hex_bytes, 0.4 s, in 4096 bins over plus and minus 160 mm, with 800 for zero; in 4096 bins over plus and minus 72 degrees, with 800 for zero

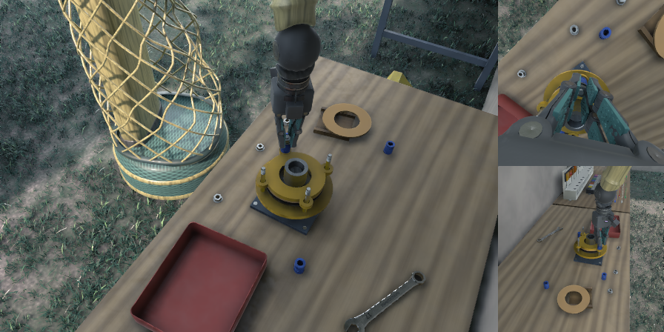R 85 667 644, -1 100 0, 100 1 9, 13. Camera 815, 0 77 64, 100 0 0

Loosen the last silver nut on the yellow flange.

7FB8087FF7FD7F16A0FF0
